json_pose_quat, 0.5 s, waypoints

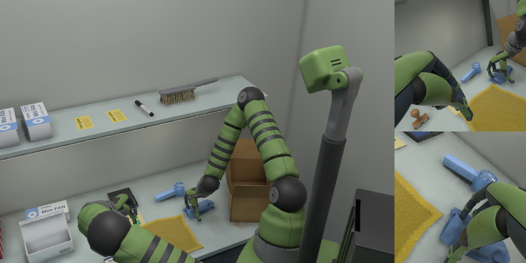R 464 -440 18, -5 4 -100, 79 -61 -6, 51, tips 15 -5 144, 15 89 143, 6 34 80. L 597 -148 211, -24 -36 -90, -26 92 -30, 5, tips 17 -27 146, 15 -60 144, 6 -33 82. Camera 14 813 1283, 28 -80 -53, -94 -34 1
{"right": {"position": [0.464, -0.440, 0.018], "rotation": [0.029, -0.897, -0.440, 0.012], "gripper": 0.051, "thumb": [0.015, -0.005, 0.144], "index": [0.015, 0.089, 0.143], "middle": [0.006, 0.034, 0.080]}, "left": {"position": [0.597, -0.148, 0.211], "rotation": [0.143, 0.109, -0.969, 0.168], "gripper": 0.005, "thumb": [0.017, -0.027, 0.146], "index": [0.015, -0.060, 0.144], "middle": [0.006, -0.033, 0.082]}}

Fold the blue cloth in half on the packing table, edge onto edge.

{"right": {"position": [0.466, -0.443, 0.017], "rotation": [0.032, -0.897, -0.440, 0.013], "gripper": 0.054, "thumb": [0.015, -0.006, 0.143], "index": [0.015, 0.092, 0.144], "middle": [0.006, 0.034, 0.081]}, "left": {"position": [0.597, -0.149, 0.211], "thumb": [0.016, -0.022, 0.144], "index": [0.015, -0.059, 0.144], "middle": [0.006, -0.034, 0.082]}}
